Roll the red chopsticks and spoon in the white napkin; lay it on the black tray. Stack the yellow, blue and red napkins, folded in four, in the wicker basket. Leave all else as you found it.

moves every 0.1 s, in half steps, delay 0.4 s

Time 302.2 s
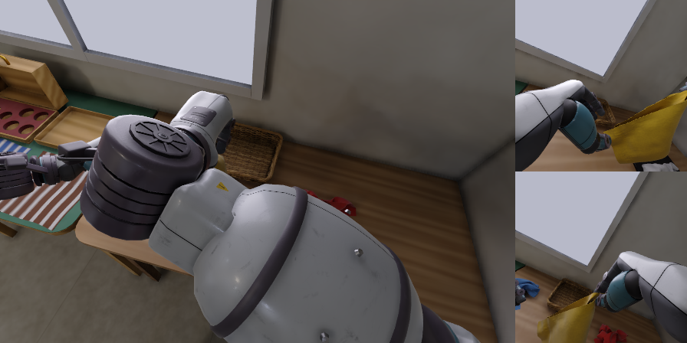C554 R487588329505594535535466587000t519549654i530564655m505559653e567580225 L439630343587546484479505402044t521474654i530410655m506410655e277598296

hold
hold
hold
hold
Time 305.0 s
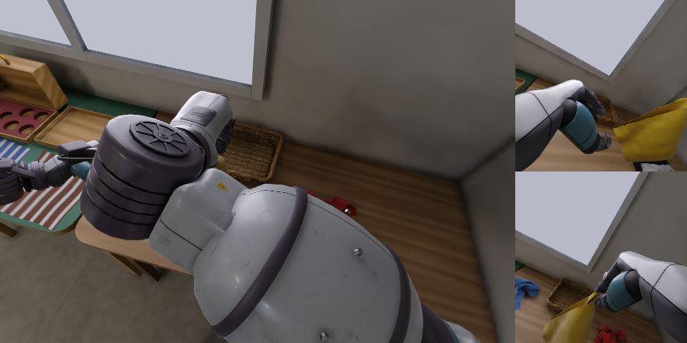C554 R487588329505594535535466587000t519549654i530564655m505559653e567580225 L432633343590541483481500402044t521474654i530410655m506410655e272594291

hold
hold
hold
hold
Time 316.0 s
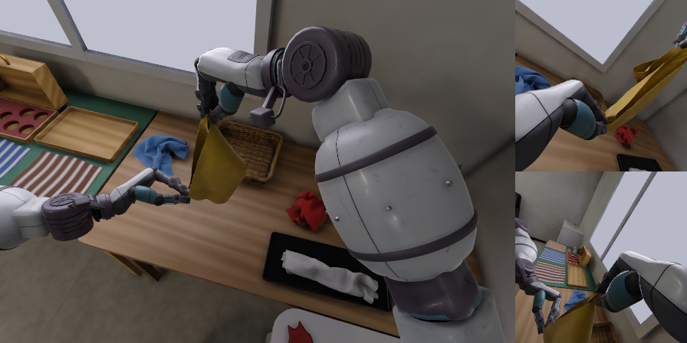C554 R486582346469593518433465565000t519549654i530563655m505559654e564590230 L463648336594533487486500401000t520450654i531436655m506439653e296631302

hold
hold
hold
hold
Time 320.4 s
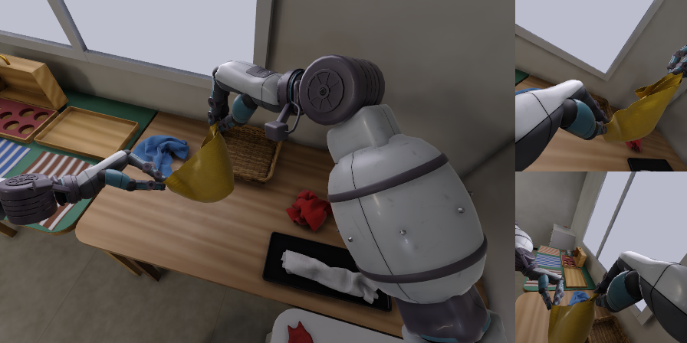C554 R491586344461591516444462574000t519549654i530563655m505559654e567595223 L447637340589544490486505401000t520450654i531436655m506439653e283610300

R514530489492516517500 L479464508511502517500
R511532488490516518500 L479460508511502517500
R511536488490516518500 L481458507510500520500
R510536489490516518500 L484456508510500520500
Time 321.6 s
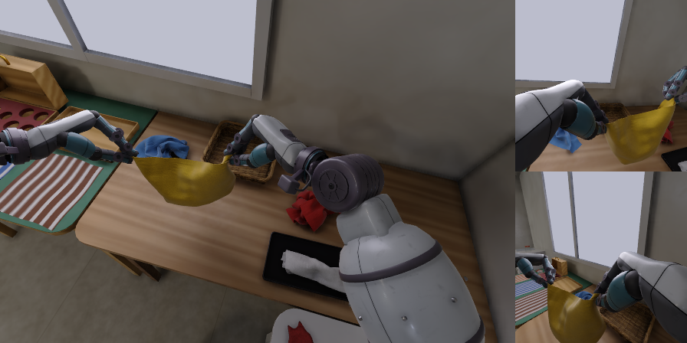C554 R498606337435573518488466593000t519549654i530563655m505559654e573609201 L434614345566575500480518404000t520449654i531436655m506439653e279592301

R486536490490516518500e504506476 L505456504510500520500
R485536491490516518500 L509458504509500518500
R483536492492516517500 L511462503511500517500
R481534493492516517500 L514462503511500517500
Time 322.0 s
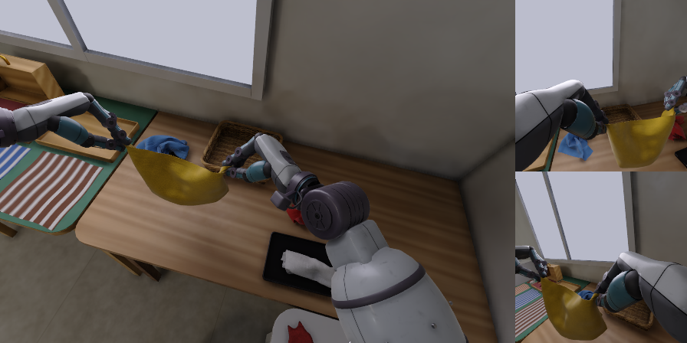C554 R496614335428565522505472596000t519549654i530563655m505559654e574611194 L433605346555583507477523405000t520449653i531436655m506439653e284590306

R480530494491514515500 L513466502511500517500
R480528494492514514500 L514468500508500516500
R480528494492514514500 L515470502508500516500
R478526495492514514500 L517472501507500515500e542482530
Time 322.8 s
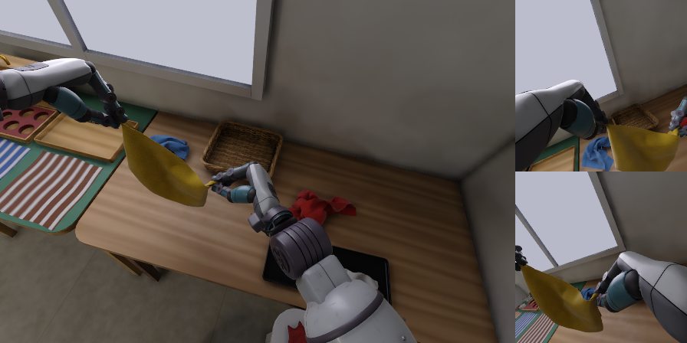C554 R488627332420550532531489594000t519549654i530563655m505559654e573618188 L437590348533593518470529409000t519449653i531436655m506439653e303587321

R483512499495508508500 L513488499504500510500
hold
L498498501
R499498498 L498498501
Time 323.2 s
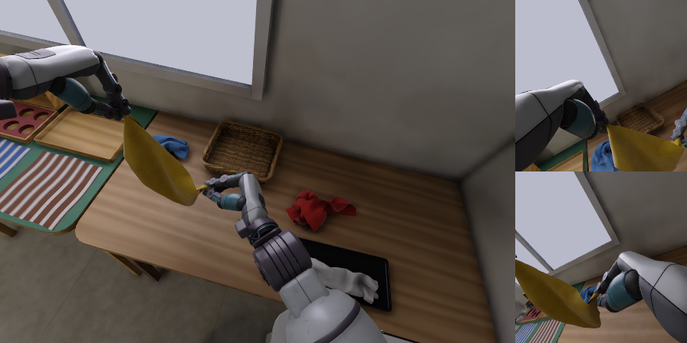C554 R483632332418543538540497591000t519549654i530563655m505559654e570628187 L440584348524594524466531411000t519449653i531436655m506439653e312584327

hold
hold
hold
R502500499
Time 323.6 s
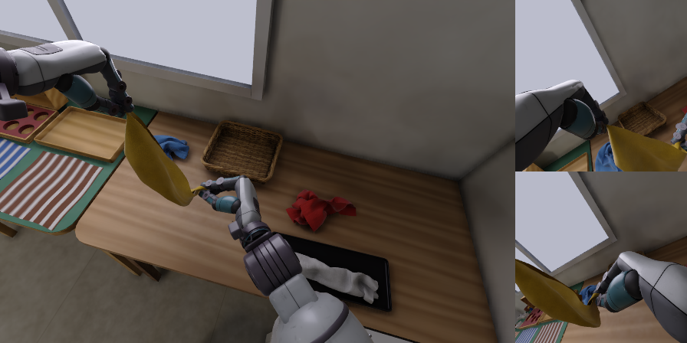C554 R481633332418541540544500590000t519549654i530563655m505559654e568632187 L442583348519595525465531411000t519449653i531436655m505439653e316582329

hold
hold
hold
hold
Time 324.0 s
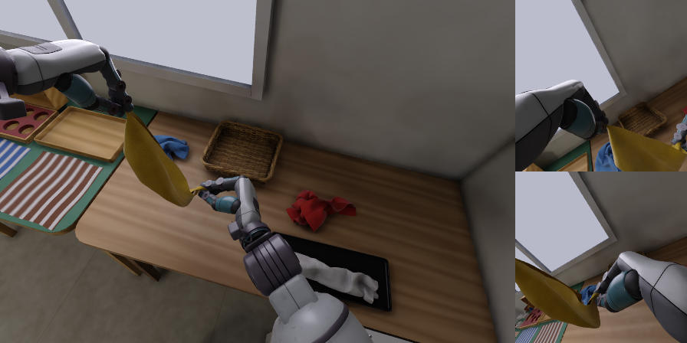C554 R481633331418541540544500590000t519549654i530563655m505559654e568632187 L442583348520595525465531411000t519449653i531436655m505439653e316582329

hold
hold
hold
hold
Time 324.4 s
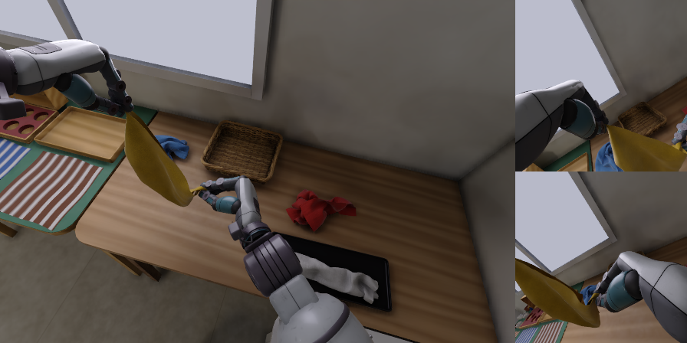C554 R481633331418541540544500590000t519549654i530563655m505559654e568632187 L442583348520595525465531411000t519449653i531436655m505439653e316582329

hold
Rt504515495i499489496m501498499
Rt503505498i499499499m500507501
Rt503487500i499516502m499517502
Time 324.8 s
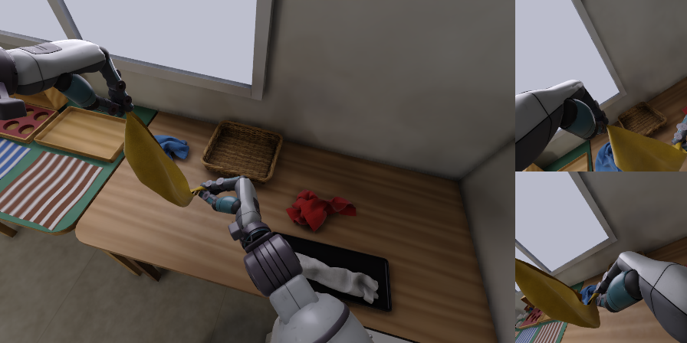C554 R481633331418541540544500590000t519549654i530563655m505559654e568632187 L442583348520595525465531411000t519449653i531436655m505439653e316582329

Rt503478499i499526500m499528501
Rt503477500i500523499m501520501
Rt500485499i500518497m501516499
Rt500494500i500509498
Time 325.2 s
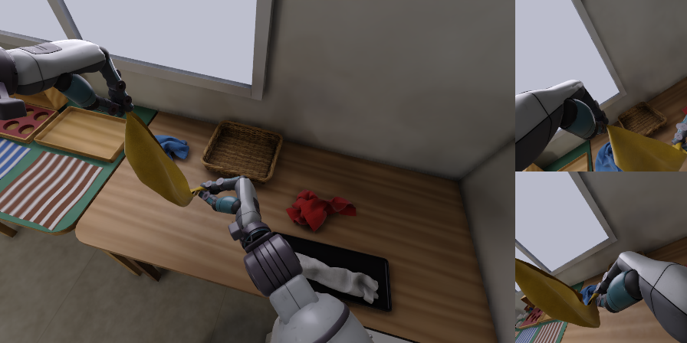C554 R481633331418541540544500590000t518548654i530563655m506562654e568632187 L442583348520595525465531411000t519449653i531436655m505439653e316582329

Rt500499500
Ri500501500
hold
hold
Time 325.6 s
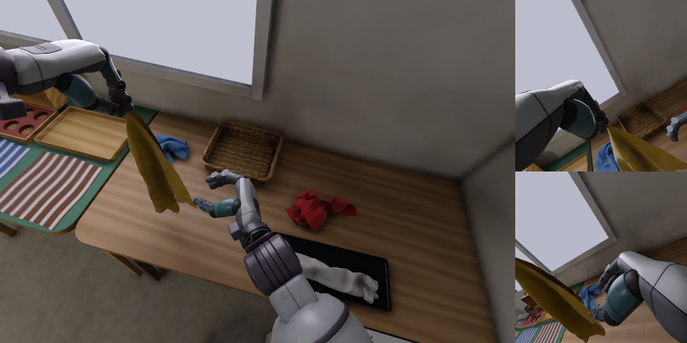C554 R481633331418541540544500590042t521525653i530588655m506588655e568632187 L442583348520595525465531411000t519449653i531436655m505439653e316582329

hold
hold
hold
R507504496501498506500
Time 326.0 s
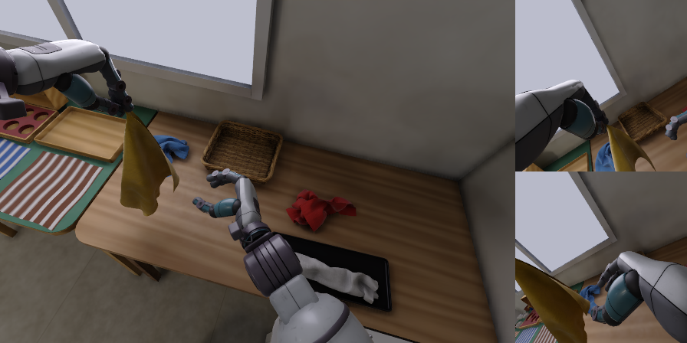C554 R481633331418541540544500590045t522525653i529591654m506591654e568632187 L442583348520595525465531411000t519449653i531436655m505439653e316582329

R514508492504498510500
R520514490505498511500
R520512490506496513500e510486475
R520514487506496513500e512480474
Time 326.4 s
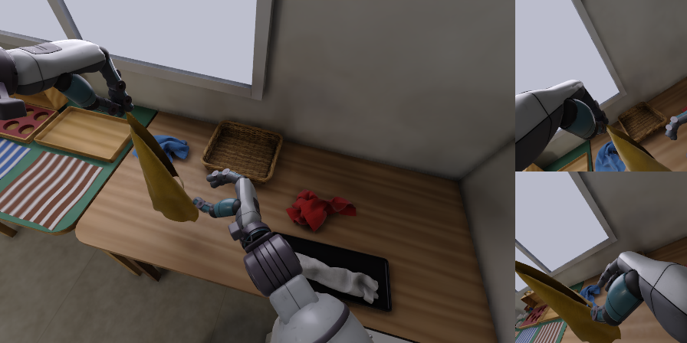C554 R481633331418541540543500590045t522525653i529591654m506591654e568632187 L442583348520595525465531411000t519449653i531436655m505439653e316582329

R521512489506498513500e511478476
R520512490505498511500
R518510491504498510500
R510506494
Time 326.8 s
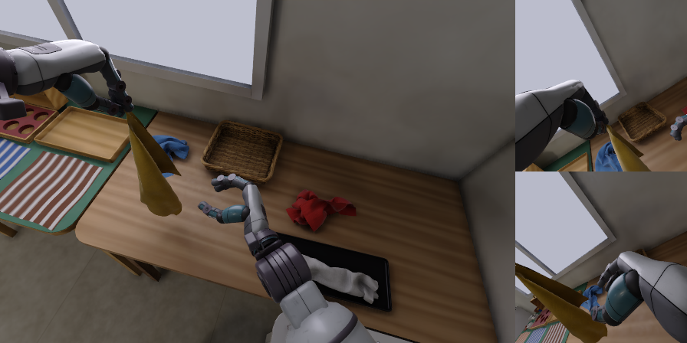C554 R485635329414532539541500591045t522525653i530591654m506591654e569630182 L442583348520595525465531411000t519449653i531436655m505439653e316582329

R503502498501500502500
hold
hold
hold
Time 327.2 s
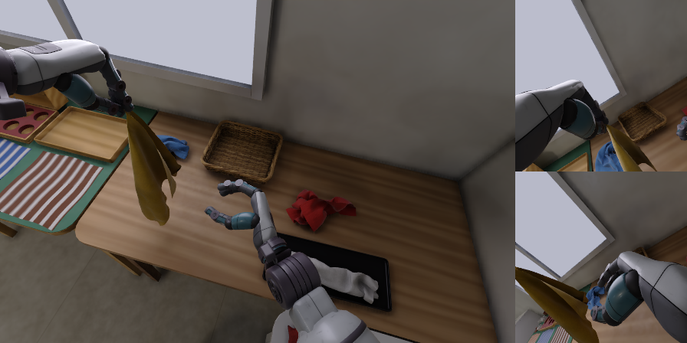C554 R489637327411525539540501592045t522525653i530591654m506591654e572625178 L442583348520595525465531411000t519449653i531436655m505439653e316582329

hold
hold
hold
hold
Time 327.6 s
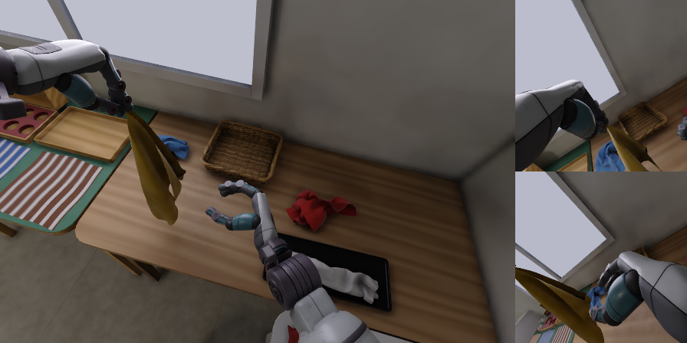C554 R489637327411524539540500592045t522525653i530591654m506591654e572625178 L442583348520595525465531411000t519449653i531436655m505439653e316582329

hold
hold
hold
hold
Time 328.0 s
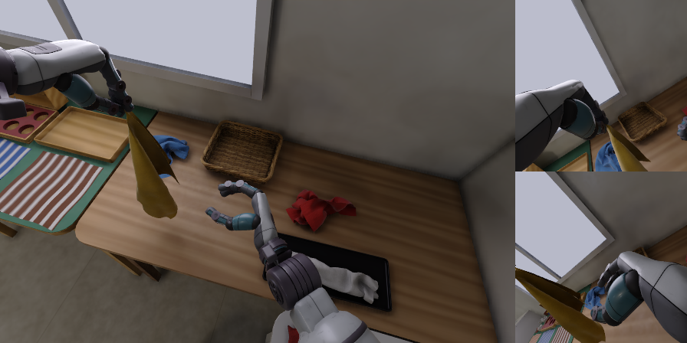C554 R489637327411524539540500592045t522525653i530591654m506591654e572625178 L442583348520595525465531411000t519449653i531436655m505439653e316582329

hold
hold
hold
hold
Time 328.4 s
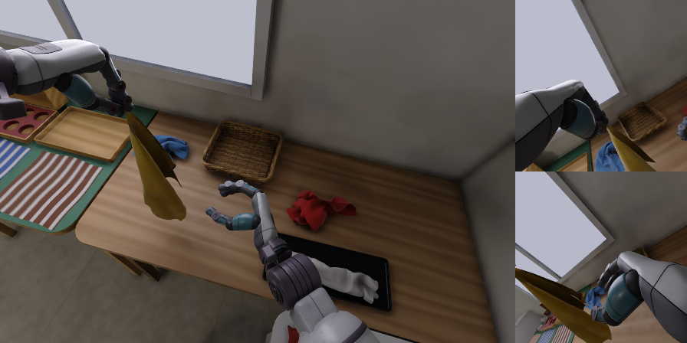C554 R489637327411524539540500592045t522525653i530591654m506591654e572625178 L442583348520595525465531411000t519449653i531436655m505439653e316582329

hold
hold
hold
hold
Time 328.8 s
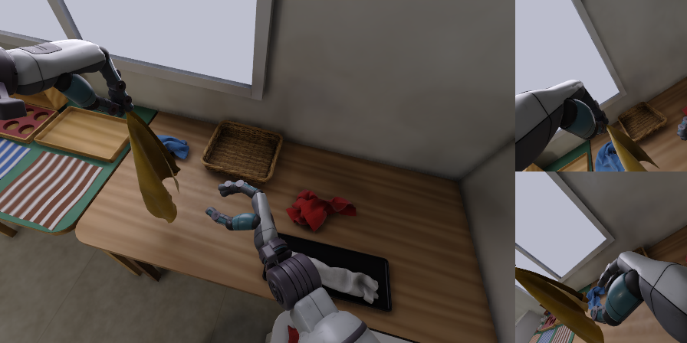C554 R489637327411524539540500592045t522525653i530591654m506591654e572625178 L442583348520595525465531411000t519449653i531436655m505439653e316582329

hold
hold
hold
hold
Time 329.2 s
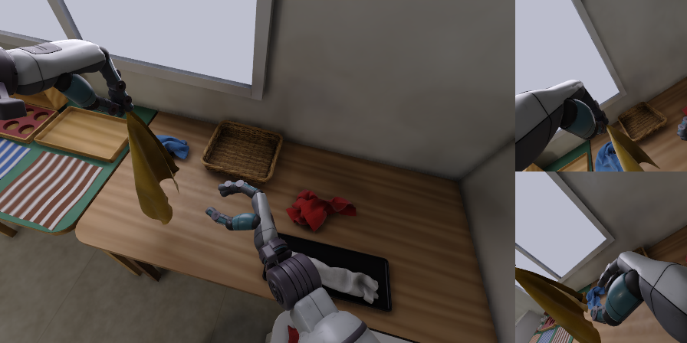C554 R489637327411524539540500592045t522525653i530591654m506591654e572625178 L442583348520595525465531411000t519449653i531436655m505439653e316582329

hold
hold
hold
hold
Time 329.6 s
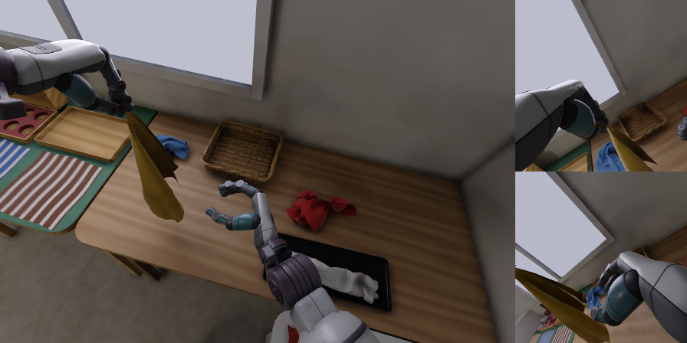C554 R489637327411524539540500592045t522525653i530591654m506591654e572625178 L442583348520595525465531411000t519449653i531436655m505439653e316582329

hold
hold
hold
hold
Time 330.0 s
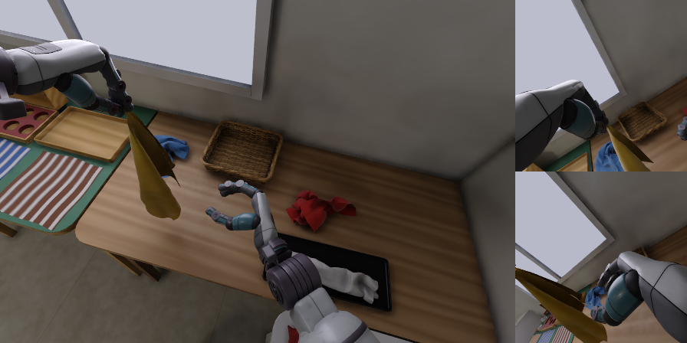C554 R489637327411524539540500592045t522525653i530591654m506591654e572625178 L442583348520595525465531411000t519449653i531436655m505439653e316582329

hold
hold
hold
hold
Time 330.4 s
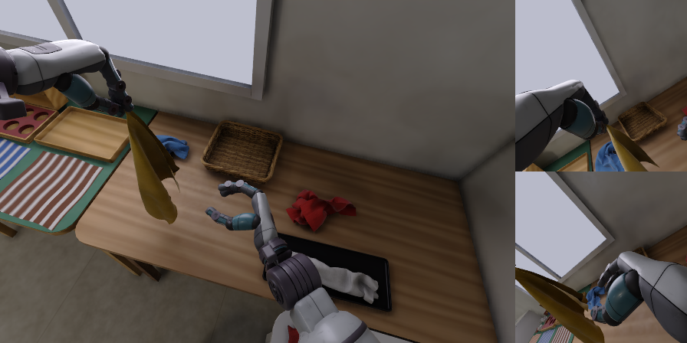C554 R489637327411524539540500592045t522525653i530591654m506591654e572625178 L442583348520595525465531411000t519449653i531436655m505439653e316582329

hold
hold
hold
hold
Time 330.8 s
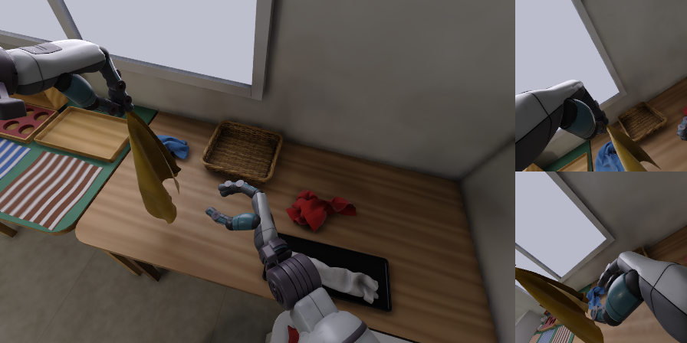C554 R489637327411524539540500592045t522525653i530591654m506591654e572625178 L442583348520595525465531411000t519449653i531436655m505439653e316582329

hold
hold
hold
hold
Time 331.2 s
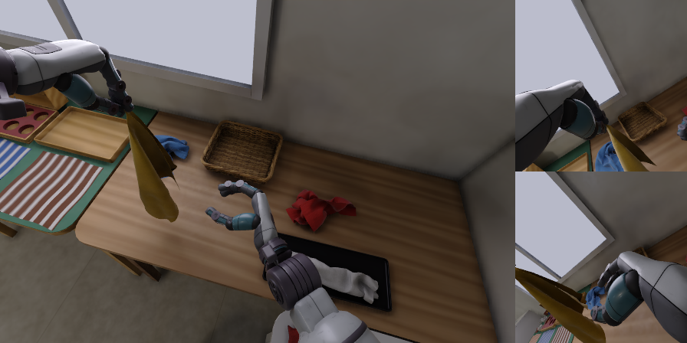C554 R489637327411524539540500592045t522525653i530591654m506591654e572625178 L442583348520595525465531411000t519449653i531436655m505439653e316582329

hold
hold
hold
hold
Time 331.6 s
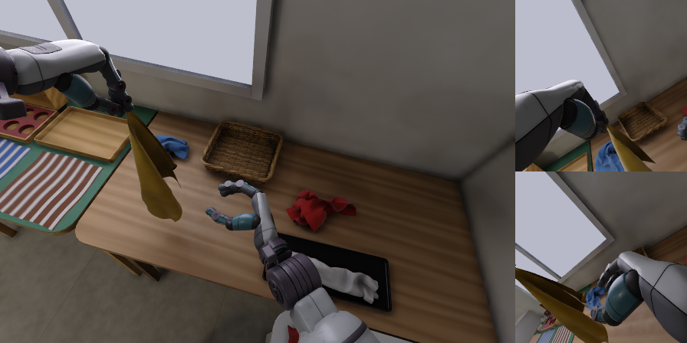C554 R489637327411524539540500592045t522525653i530591654m506591654e572625178 L442583348520595525465531411000t519449653i531436655m506439653e316582329

hold
hold
hold
hold
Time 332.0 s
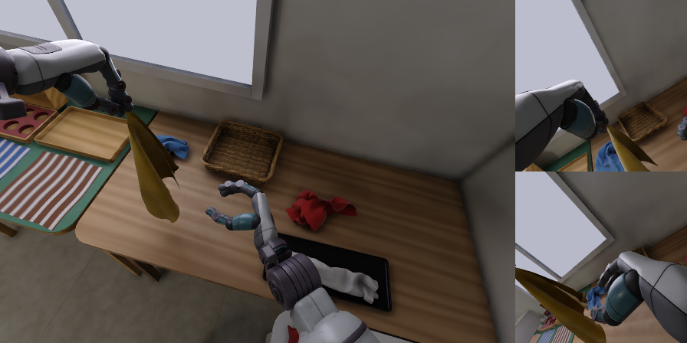C554 R489637327411524539540500592045t522525653i530591654m506591654e572625178 L442583348520595525465531411000t519449653i531436655m505439653e316582329

R488504500500506500500t500501500
R478508502500512500500t500505500i500496500m500496500e463584490
R469512503500518500500t500505500e447606491
R464510506501522502500t500505500i500495500m500496500e430622494
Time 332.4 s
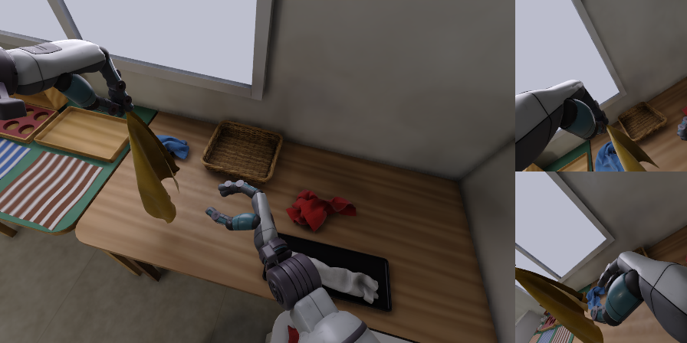C554 R489637327411524539540500592045t522525653i530591654m506591654e572625178 L442583348520595525465531411000t519449653i531436655m505439653e316582329

R461514505501526502500t500502500i500499500m500500501e415632496
R464516506500524500500t500506499i500497500m500499500e412622498
R473510505502520499500t500501500i500499500m500498500e427588500
R485504502t500504499i500497499e458546500
